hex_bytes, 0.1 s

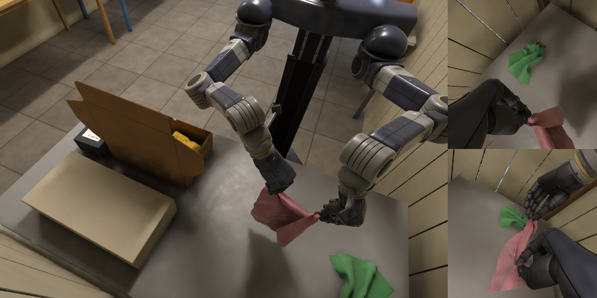R 158 599 315, 0 100 0, 78 0 -62, 0, tips 10 44 122, 17 52 124, 6 45 62, -10 43 56, -22 42 51. L 272 593 229, -38 90 22, -79 -43 44, 0, tips 12 -47 123, 21 -50 126, 1 -50 127, -13 -47 122, -28 -49 109. Base. Camera 1642, 3 81 59, 100 -4 0

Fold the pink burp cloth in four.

7F48038038008017CCFFF8008008008008008008008008008008008008008008007EB7EB7FB7157EE807FFF800800800800800800800800800800800800800800800800800800
